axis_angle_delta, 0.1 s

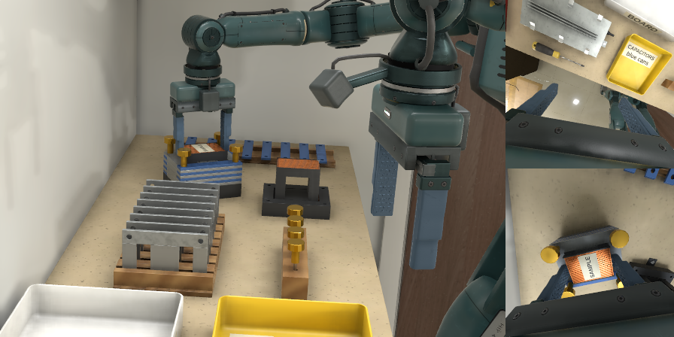R 511 -370 88, -2 0 -100, -96 -26 2, 77. L 401 440 265, 0 0 -100, 0 -100 0, 110. Base. Camera 646 1119 553, -15 -94 -32, -99 14 5

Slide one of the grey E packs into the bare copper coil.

right position: 0.9 0.4 -0.4; rotation: 0.27 -0.95 0.14 1.4; gripper: 6.0
left position: 0.2 0.0 -0.1; rotation: -0.32 0.95 0.02 0.2
